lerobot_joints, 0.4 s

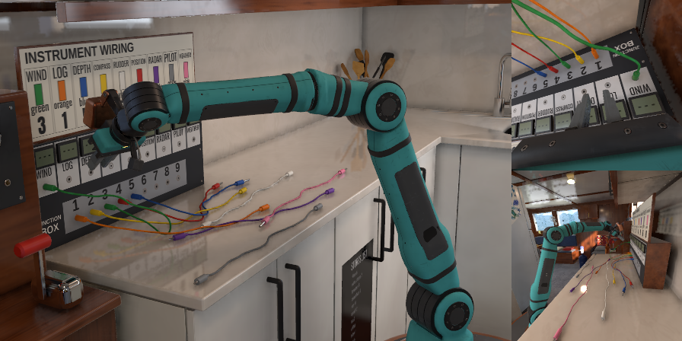R joints -49 15 75 -49 68 73, 757 526 196, 75 -17 -64, 23 97 1, 23. Camera -211 1647 541, 44 -86 -25, -89 -45 -2
{"j1.pos": -49.3, "j2.pos": 14.6, "j3.pos": 74.7, "j4.pos": -48.8, "j5.pos": 68.4, "j6.pos": 72.7, "grip.pos": 21}

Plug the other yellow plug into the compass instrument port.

{"j1.pos": -47.4, "j2.pos": 11.5, "j3.pos": 79.2, "j4.pos": -51.5, "j5.pos": 81.4, "j6.pos": 85.8, "grip.pos": 21}
